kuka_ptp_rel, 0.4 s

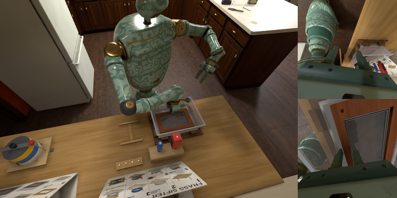R joints 72 22 -93 104 -147 102 -12, 388 -50 35, 1 -1 -100, 90 -43 1, 29. L joints 21 72 -27 126 121 -84 -58, 341 249 136, -2 -55 -83, 87 -42 26, 57. Torso joints 357. Base. Camera 721 -485 854, -50 36 -78, 61 79 -2

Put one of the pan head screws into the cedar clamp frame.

R: PTP_REL {A1 6.82, A2 4.32, A3 1.48, A4 5.28, A5 5.48, A6 3.74, A7 -5.41}
L: PTP_REL {A1 0.06, A2 -0.04, A3 -0.04, A4 0.03, A5 -0.04, A6 -0.04, A7 0.10}
